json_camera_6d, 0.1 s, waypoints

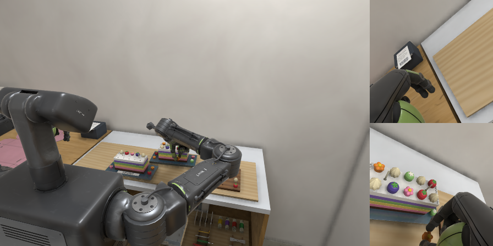R -33 159 1063, -1 91 42, 60 -33 73, 6, tips 15 31 124, 16 60 126, 6 44 70, -10 41 63, -22 40 57. L -583 93 1049, -1 91 41, -26 40 -88, 69, tips 15 -5 124, 23 -89 125, 6 -88 125, -10 -40 66, -22 -39 60. Base. Camera 1536, 1 -91 -42
{"right": {"position": [-0.033, 0.159, 1.063], "rotation": [-0.803, -0.256, 0.538, 0.596, -0.331, 0.732], "gripper": 0.006, "thumb": [0.015, 0.031, 0.124], "index": [0.016, 0.060, 0.126], "middle": [0.006, 0.044, 0.070], "ring": [-0.010, 0.041, 0.063], "little": [-0.022, 0.040, 0.057]}, "left": {"position": [-0.583, 0.093, 1.049], "rotation": [0.966, 0.116, -0.230, -0.257, 0.398, -0.881], "gripper": 0.069, "thumb": [0.015, -0.005, 0.124], "index": [0.023, -0.089, 0.125], "middle": [0.006, -0.088, 0.125], "ring": [-0.010, -0.040, 0.066], "little": [-0.022, -0.039, 0.060]}, "base": [0.000, 0.000, 0.000]}

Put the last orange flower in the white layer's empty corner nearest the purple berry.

{"right": {"position": [-0.105, 0.149, 1.048], "rotation": [-0.804, -0.256, 0.537, 0.595, -0.328, 0.734], "gripper": 0.000, "thumb": [0.016, 0.036, 0.123], "index": [0.016, 0.056, 0.124], "middle": [0.006, 0.044, 0.071], "ring": [-0.010, 0.041, 0.063], "little": [-0.021, 0.039, 0.057]}, "left": {"position": [-0.583, 0.092, 1.048], "rotation": [0.966, 0.116, -0.229, -0.257, 0.398, -0.881], "gripper": 0.070, "thumb": [0.015, -0.005, 0.124], "index": [0.023, -0.089, 0.125], "middle": [0.006, -0.089, 0.125], "ring": [-0.010, -0.040, 0.066], "little": [-0.022, -0.039, 0.060]}, "base": [0.000, 0.001, 0.000]}
